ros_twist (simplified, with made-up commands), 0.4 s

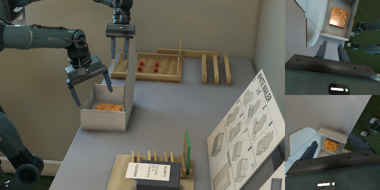R 483 -155 954, 25 19 -95, -85 -43 -31, 104. L 517 166 982, 0 -41 -91, -100 0 0, 36. Base. Camera 779 -1554 1575, -9 91 -40, 99 11 2

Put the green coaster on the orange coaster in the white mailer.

right_twist: {linear: {x: 0.055, y: -0.178, z: 0.008}, angular: {x: -0.39, y: -0.44, z: 0.42}}
right_gripper: {position: 0.104}
left_twist: {linear: {x: 0.000, y: 0.000, z: 0.000}, angular: {x: 0.00, y: 0.00, z: 0.00}}
left_gripper: {position: 0.036}
cmd_vel: {linear: {x: 0.000, y: 0.000}, angular: {z: 0.000}}
